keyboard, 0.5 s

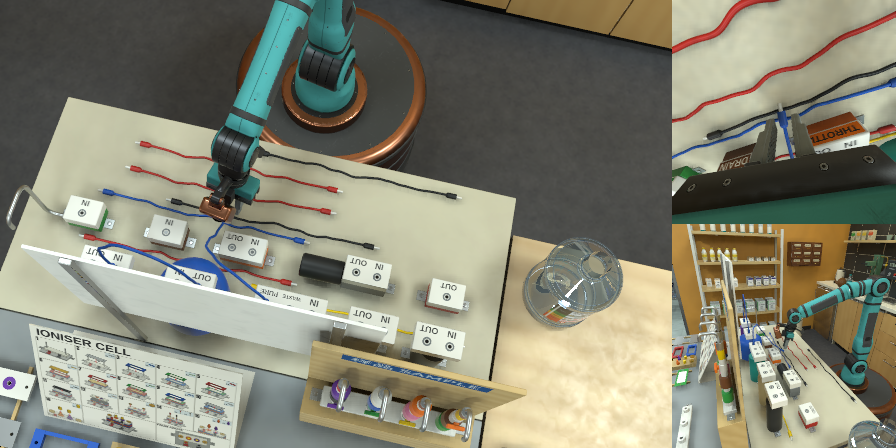R -157 1661 618, -10 97 -21, 92 1 -39, 21. Base. Camera 2494, 5 94 33, 100 -5 0

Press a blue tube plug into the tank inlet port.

> a5 f17 s12
